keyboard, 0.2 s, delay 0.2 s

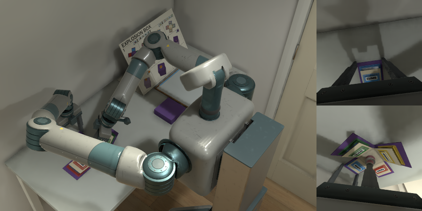R -300 1374 1047, -47 88 -4, 9 0 -100, 0. L -410 1419 1135, 0 100 0, 64 0 77, 95. Base. Camera 1431, 0 73 68, 100 0 0

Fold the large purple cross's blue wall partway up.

L> d4 r22 s3 x3
